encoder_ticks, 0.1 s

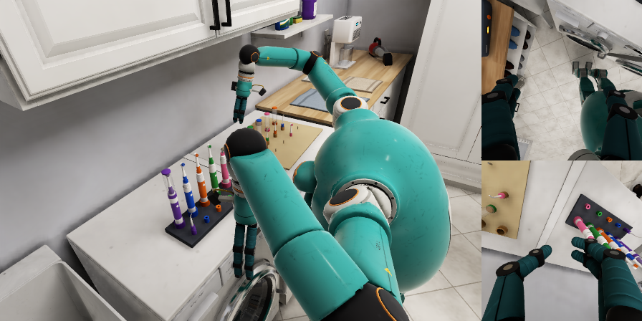R joints 100 88 -59 111 -71 91 130, 445 -274 280, 20 14 -97, -17 98 10, 30, tips 0 -24 145, 12 23 146, -12 22 146. L joints 69 112 -20 136 -49 100 -34, 246 312 277, 0 1 -100, 0 -100 -1, 126, tips 0 75 145, 12 -74 147, -12 -74 147. Torso joints 465. Base. Camera 120 717 772, 27 -79 -55, -96 -27 -7
3190,3050,1372,3307,1235,3084,3532,30,0,-24,145,12,23,146,-12,22,146,2838,3325,1825,3593,1487,3183,1657,126,0,75,145,12,-74,147,-12,-74,147,465,0,0,2048

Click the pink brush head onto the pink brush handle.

3129,3154,1381,3345,1248,3048,3425,29,0,-24,145,12,22,146,-12,22,146,2838,3325,1825,3593,1487,3184,1657,126,0,75,145,12,-74,147,-12,-74,147,465,0,0,2048
